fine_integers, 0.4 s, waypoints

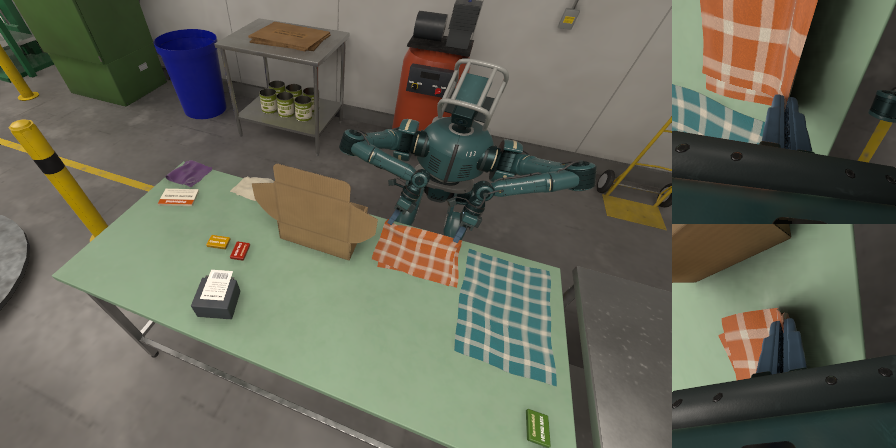R 428 -164 888, 35 -32 -88, -93 1 -37, 3. L 428 93 891, 37 -15 -92, -93 1 -37, 2. Base. Camera 1365 -72 1857, -64 -22 -74, -35 94 2
42850,-16418,88781,-20468,22016,-7591,255,42848,9267,89054,-20242,21086,-5470,248,0,0,0

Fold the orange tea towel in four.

39587,-16834,84907,-20089,21874,-7999,0,39464,9053,85211,-19911,20836,-5765,0,-2,-13,0
